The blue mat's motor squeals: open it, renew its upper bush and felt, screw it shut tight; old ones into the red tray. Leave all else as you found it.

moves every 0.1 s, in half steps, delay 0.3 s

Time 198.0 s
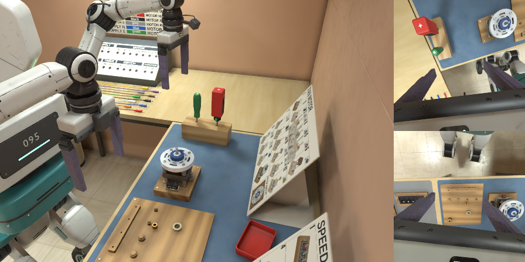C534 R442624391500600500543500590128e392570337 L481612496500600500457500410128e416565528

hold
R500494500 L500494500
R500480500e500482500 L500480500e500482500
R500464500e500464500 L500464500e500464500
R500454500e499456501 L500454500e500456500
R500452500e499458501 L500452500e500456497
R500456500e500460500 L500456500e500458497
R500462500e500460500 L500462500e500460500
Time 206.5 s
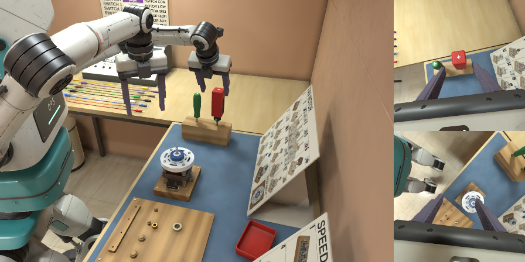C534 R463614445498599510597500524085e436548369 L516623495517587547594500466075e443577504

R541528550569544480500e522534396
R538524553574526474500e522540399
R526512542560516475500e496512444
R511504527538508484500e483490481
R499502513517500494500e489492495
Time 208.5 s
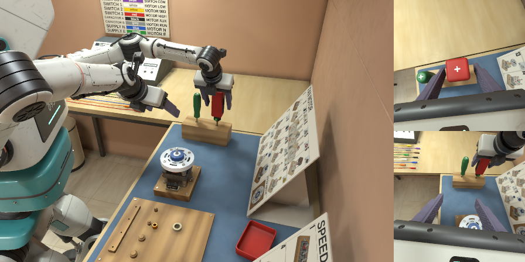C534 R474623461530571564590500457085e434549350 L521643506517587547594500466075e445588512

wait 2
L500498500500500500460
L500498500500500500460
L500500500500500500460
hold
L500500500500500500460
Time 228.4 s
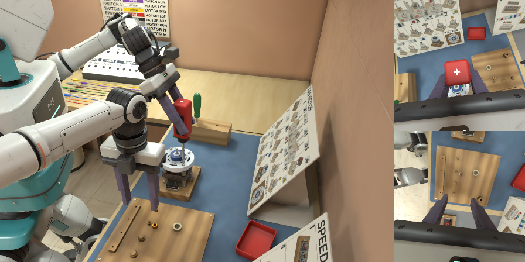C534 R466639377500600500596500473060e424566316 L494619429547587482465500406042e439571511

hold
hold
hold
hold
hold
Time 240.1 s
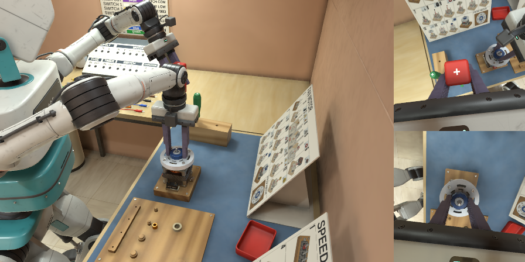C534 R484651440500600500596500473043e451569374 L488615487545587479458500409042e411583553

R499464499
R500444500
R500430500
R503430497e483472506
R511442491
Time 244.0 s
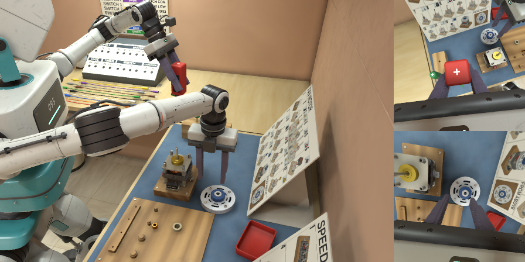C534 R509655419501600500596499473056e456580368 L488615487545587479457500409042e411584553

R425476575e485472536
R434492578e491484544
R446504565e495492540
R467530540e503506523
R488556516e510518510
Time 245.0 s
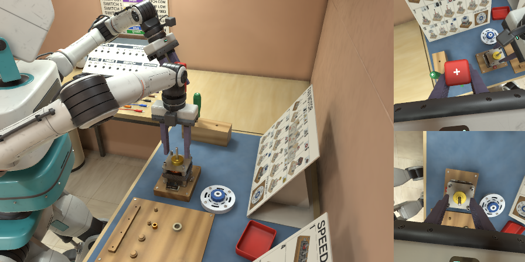C534 R484652440500600499596500473056e451568375 L488615487545587479458500409042e411584553

hold
hold
hold
R500498500500498500460
R500498500500498500460
R500500500500500500460
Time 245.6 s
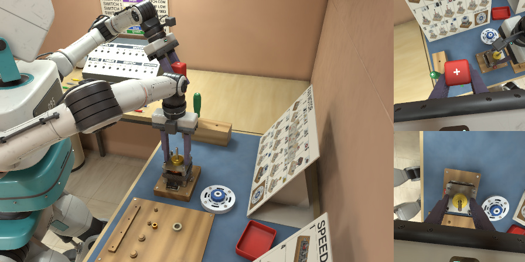C534 R484657440500600500596500473056e452571375 L488615487545587479458500409042e411583553

hold
R500500500500500500460
R500500500500500500490
R500500500500500500490
R500500500500500500490
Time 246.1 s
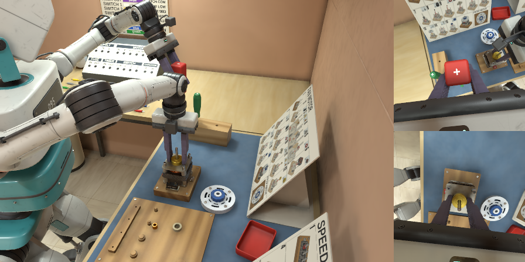C534 R484657440500600500596500474038e452571375 L488615487545587479458500409042e411583553

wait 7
R500482500
R500462500
R500440500
R499426499
R501428496
R504446487
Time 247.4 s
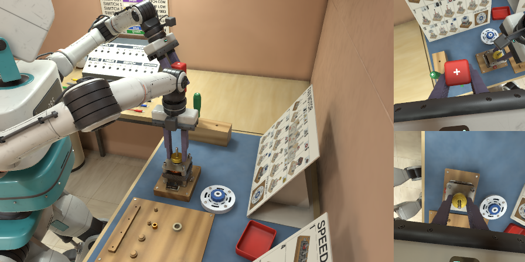C534 R484653440500600500596500474038e451569374 L488615487545587479458500409042e411583553

R513490454
R525532422e503506439
R532556403e505516428
R533564399e505526425
R530576402e505534431
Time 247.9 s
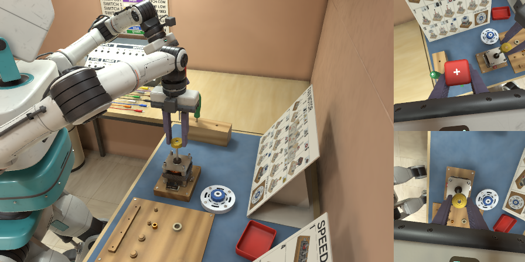C534 R485639436500600500596500474038e449564370 L488615488545587479458500409042e411583553

R528588410e507540440
R522594427e509544456
R517594444e509544470
R509578470e510534490
R503556491
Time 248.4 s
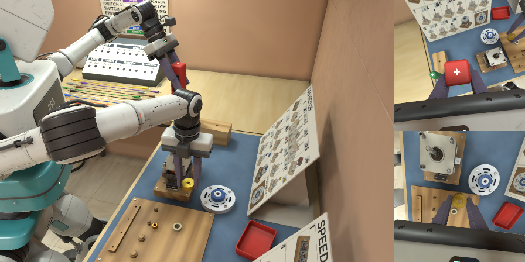C534 R494659409499600500596501474038e450572351 L488615487545587479458500409042e411583553

R500532500
R500516500
R500506500
hold
hold
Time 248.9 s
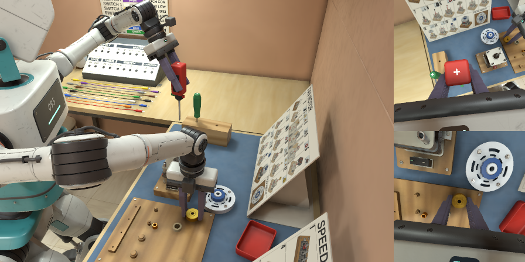C534 R496677401500600500596500474038e453581348 L488615487545587479458500409042e411583553

R500502500500500500518
hold
hold
hold
hold
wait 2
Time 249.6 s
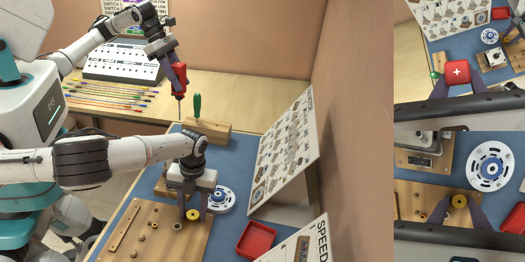C534 R496678401500600500596500474056e453581348 L488615487545587479458500409042e411584553

hold
R500480500500500500486
R497456503
R493428516
R489410534
R484400554
R478400570
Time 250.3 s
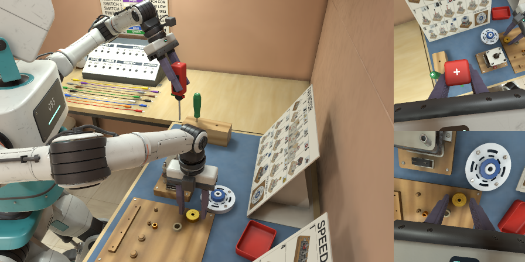C534 R496674402500600500596500474045e452579347 L488615487545587479458500409042e411583553

R471416588e493458562
R467436601e495466578
R466452608e498478584
R467468601e498488581
R479502568
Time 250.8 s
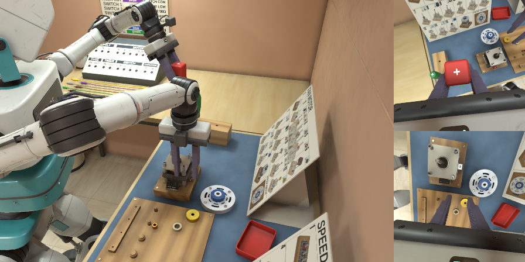C534 R491648418500600500596500474042e449568357 L488615487545587479458500409042e411583553

R489540534
R497564511
R499570501
R500554500
R500530500
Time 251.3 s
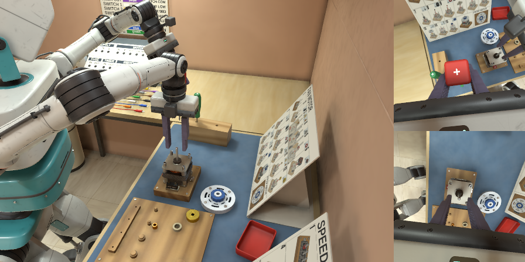C534 R484645440500600499596500474042e450566375 L488615487545587479458500409042e411583553

R499512499
hold
R501500499
hold
R500500500500500500460
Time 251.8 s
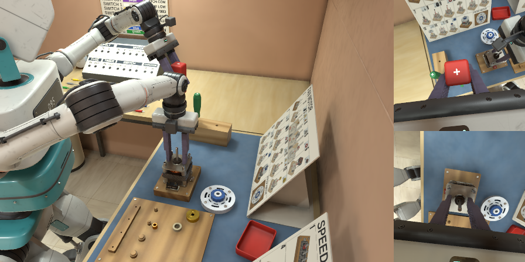C534 R484657440500600500596500474042e452571375 L488615487545587479458500409042e411583553

R500500500500500500460
R500500500500500500460
hold
R497500500500500500462
hold
R500498500
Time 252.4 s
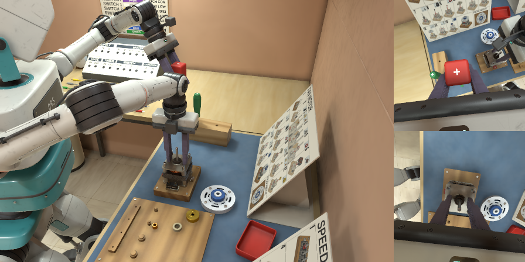C534 R484657440500600500596500474038e452571375 L488615487545587479458500409042e411583553

hold
hold
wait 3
R500484500
R500466500
R500446500
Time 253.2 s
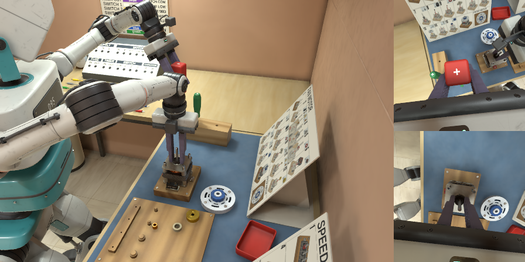C534 R484657440500600500596500474024e452571375 L488615487545587479458500409042e411583553

R500432500
R501428499
R504438493499498499500e484474499
R525472471498490496500e493486485
R550506448500480492500
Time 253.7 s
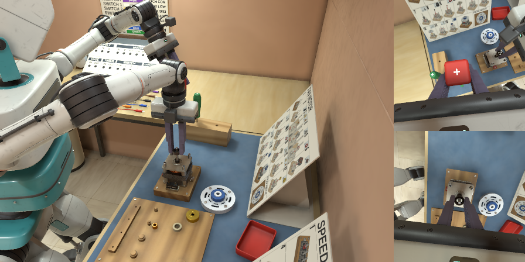C534 R484646440500600500596500474024e450567374 L488615487545587479458500409042e411583553

R569530428500474489500
R577540419498470484500
R580544416500468483500
R582544415501468484500
R580542416501468484500
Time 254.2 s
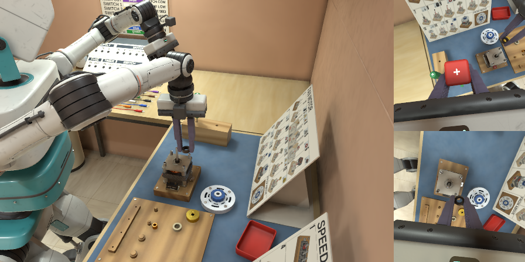C534 R494641430506600500599494487024e450566367 L488615487545587479458500409042e411583553

R580542416502468483500e500534442
R579542418504468484500e497536445
R580540419505468486500
R580540419505468486500
R576540420507468484500
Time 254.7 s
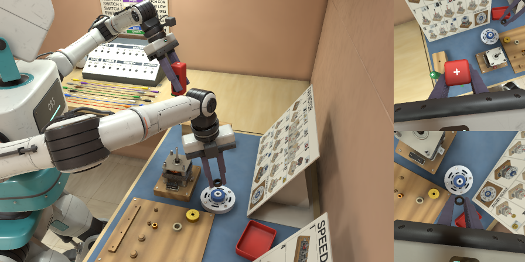C534 R517653406520598505596479518024e451575349 L488615487545587479458500409042e411584553

R561532436507474487500
R543522455503484491500
R522510480500492494500
hold
R500498500
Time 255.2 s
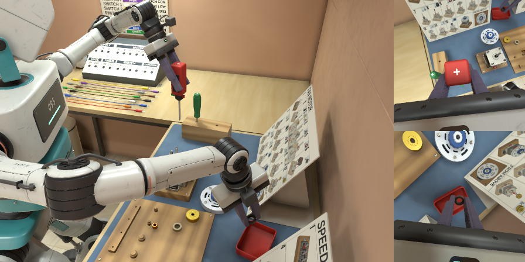C534 R537664385528594518584466543024e452590338 L488615487545587479458500409042e411584553

hold
R500502500
R503518500
R506534500
R507544501
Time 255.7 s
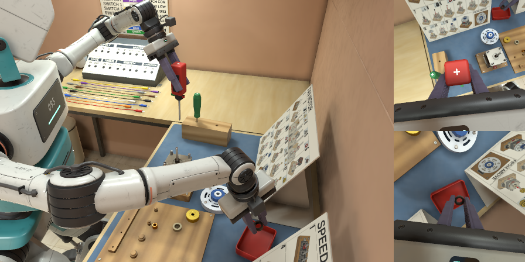C534 R540665382530593519582464546024e452592338 L488615487545587479458500409042e411584553

R506544503
R503532503
R501516499
R500506497
hold
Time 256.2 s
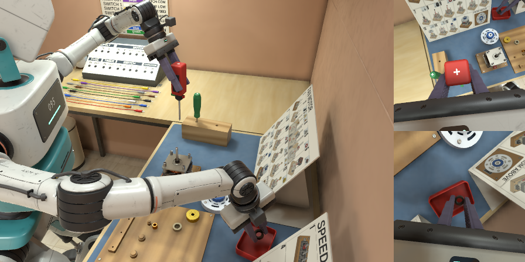C534 R541675383530593519582465546024e454597340 L488615487545587479458500409042e411584553

hold
R500498500500500500512
hold
hold
hold
hold
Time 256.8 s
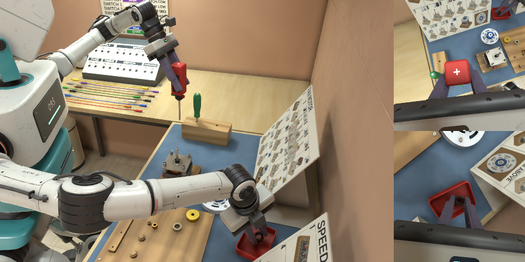C534 R542677382530593519582464546026e454598340 L488615487545587479458500409042e411584553

hold
R499482499500500500494
R493462499
R480444506499504501500
R464436518497510506500e486444492
R441438538496518510500e486436500
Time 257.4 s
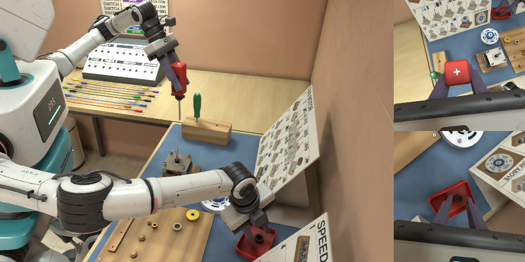C534 R541674382530593519582464545036e453597340 L488615487545587479458500409042e411584553

R419446558495526511500
R410452569493532513500
R410454571493532516500
R408454573495532517500
R407454574498532517500
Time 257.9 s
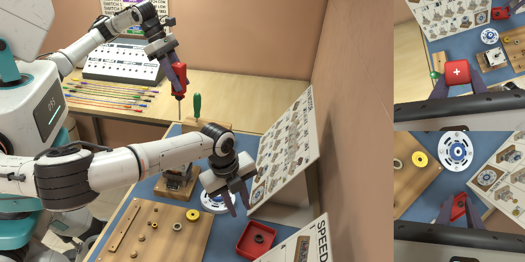C534 R526658392527596512590471532030e450582338 L488615487545587479458500409042e411584553

R410456577498532517500
R416458583499532516500e497460564
R424468594500532517500e500468578
R433478602500532517500
R444486602502530516500
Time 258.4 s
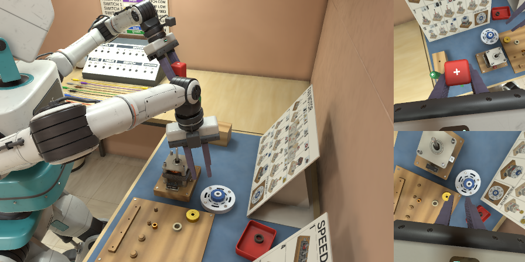C534 R501645413514599501599486503030e448569350 L488615487545587479458500409042e411584553

R453494590503526514500
R467522557503518508500
R485550524
R497566506501502501500
R500566500
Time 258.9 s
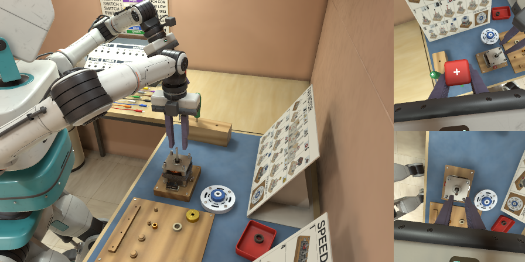C534 R485641439501600499597499475030e449564372 L488615487545587479458500409042e411583553

R500548500
R500526500
R500512500
hold
hold
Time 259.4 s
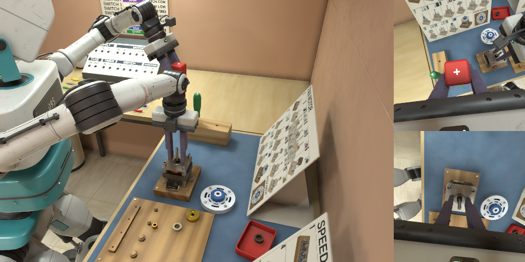C534 R484656440500600500596500473030e452571374 L488615487545587479458500409042e411584553

hold
R500498500500500500470
hold
hold
hold
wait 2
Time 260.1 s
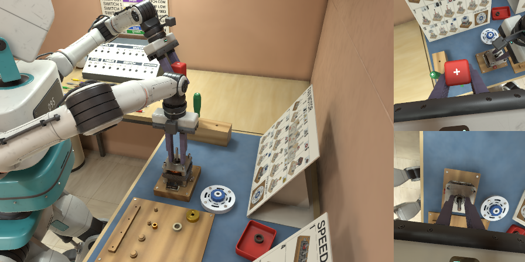C534 R484657440500600500596500473018e452572374 L488615487545587479458500409042e411584553

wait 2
R500484500e494486503
R500464500
R499442499
R499428499
R500424500
R504432496497498500500
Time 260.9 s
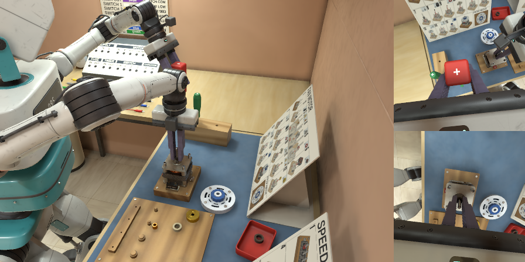C534 R484653440500600500596500473014e451569374 L488615487545587479458500409042e411583553

R521466473496494499500
R541502448496488496500
R559530424494484494500
R570544409491480495500
R574548405493478493500e512526459
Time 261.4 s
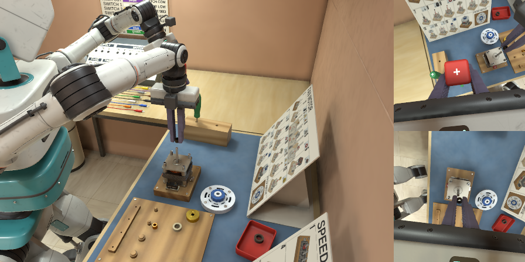C534 R486636438501600499597499475014e448563373 L488615487545587479458500409042e411583553

R577546405493478493500e508524460
R577546405491478492500
R576548406493478490500
R576548406493478490500
R576546406493478490500
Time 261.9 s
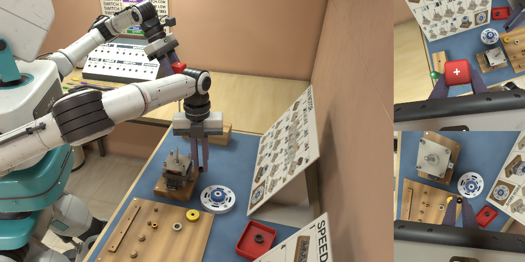C534 R505647413506600493600493494014e452570362 L488615487545587479458500409042e411583553

R576546406494478489500
R574544411496480490500
R559534427496484493500
R541524448496488493500
R522512477
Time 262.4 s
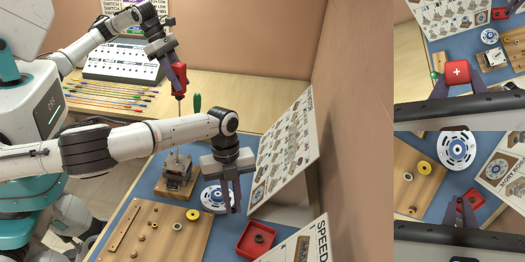C534 R526661387516598489598486516014e454581352 L488615487545587479458500409042e411583553

R508502494500498497500
hold
hold
hold
hold
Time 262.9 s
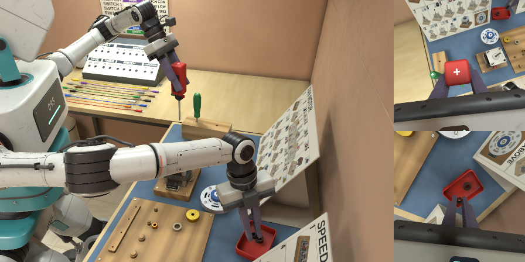C534 R536667375522597489595482526014e455587350 L488615487545587479458500409042e411583553

R500518500
R503536497
R506546497
R504544498
R501532499
R500516500
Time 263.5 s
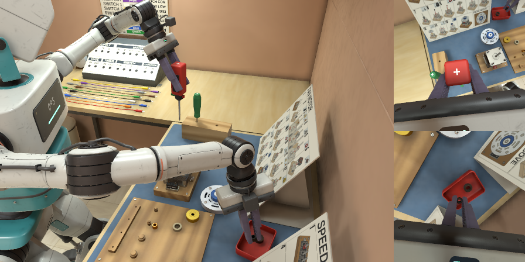C534 R536670375522597489595482526014e456589350 L488615487545587479458500409042e411583553

hold
R500500500
hold
hold
R500500500500500500516
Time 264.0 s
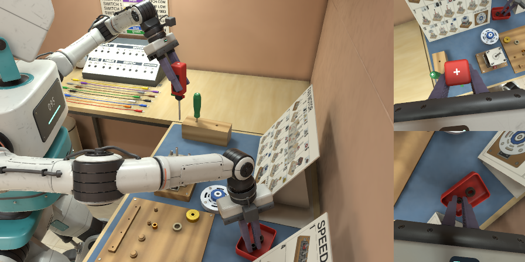C534 R537678375522597489595482526014e457593351 L488615487545587479458500409042e411583553

hold
hold
hold
hold
hold
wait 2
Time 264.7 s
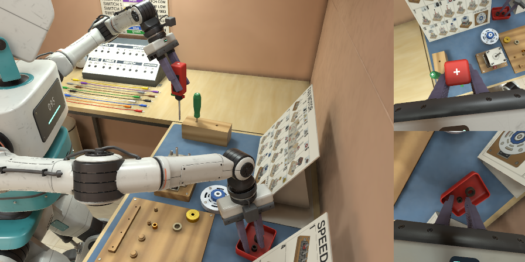C534 R537678375522597489595482526030e457594351 L488615487545587479458500409042e411583553

R497482500
R493462502e496472496
R479450508501494501500e488456486
R456450514502488504500e481456468
R421466522503478508500e472460445
R393488531505468513500e465462439
R379500534503464514500e466474443
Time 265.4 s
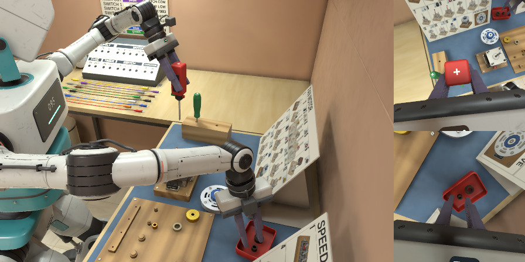C534 R535671376522597490594482528030e455588349 L488615487545587479458500409042e411583553

R373502534503462514500e468480450
R373500534502462516500
R372502533500462517500
R372502533500462517500
R379502531499464516500
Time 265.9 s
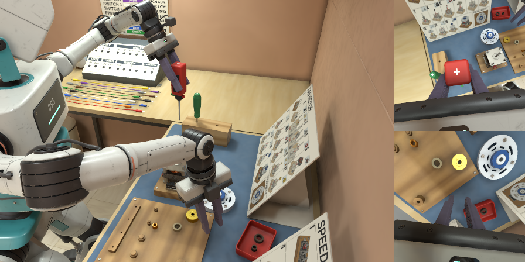C534 R507666384515599498584489554030e446578334 L488615487545587479457500409042e411584553

R403500523499470513500e491490495
R431500517499480510500
R463502509500490506500
R489500503500496503500
hold
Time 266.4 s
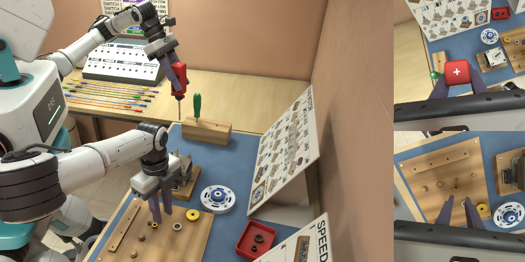C534 R474667392503600500562498579030e441576328 L488615487545587479458500409042e411584553

hold
R499522499
R499540499
R499546499
R500540500
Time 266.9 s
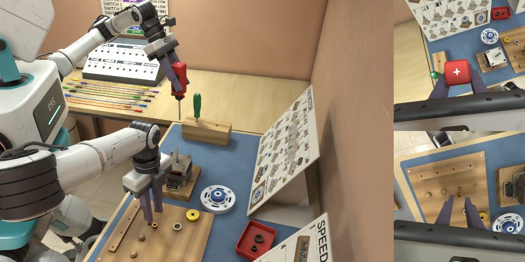C534 R470667393501600499558500581030e441575328 L488615487545587479458500409042e411584553

R499528499
R500516500
R500508500
hold
hold
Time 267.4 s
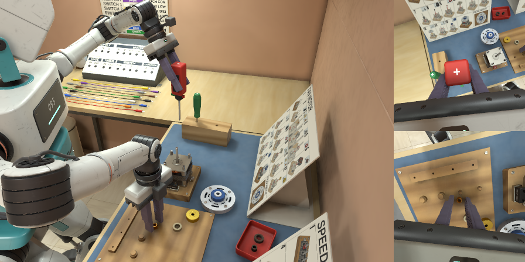C534 R469677393500600499558500581030e444580329 L488615487545587479458500409042e411584553

hold
R500498500500500500470
hold
hold
hold
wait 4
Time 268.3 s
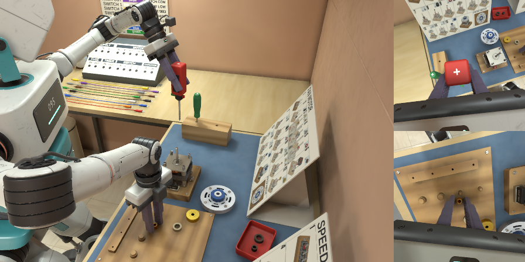C534 R469678393500600499558500581015e444580329 L488615487545587479458500409042e411584553

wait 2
R499484499
R500462503500502500500
R506440520500514500500e495468511
R514424541500530500500e502456532
R520416563500548500500e510452556
R524416581500560500500e514452575
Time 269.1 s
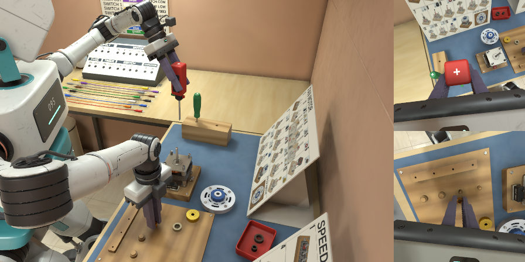C534 R469674393500600500559500581014e443579328 L488615487545587479458500409042e411584553

R528424596501568501500e516458590
R531432604501574501500e515462600
R532438605500578500500
R532444605500578497500
R529454594500570497500
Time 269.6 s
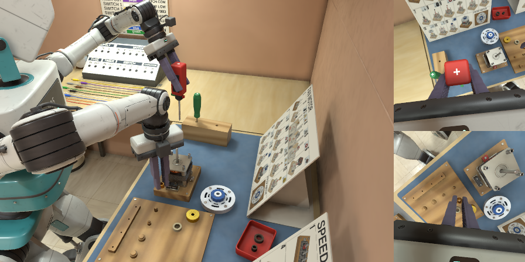C534 R475652412500600499590501544014e445566345 L488615487545587479458500409042e411583553

R523468574501556499500
R514496544503532497500
R506518514501512499500
R503516500
hold
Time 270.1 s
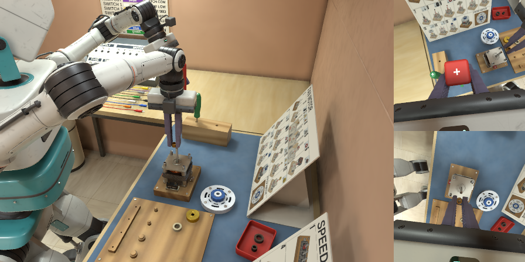C534 R483638438499600499598501478014e447561374 L488615487545587479458500409042e411583553

R500500500
hold
hold
R500504500
R500510500
R500520500
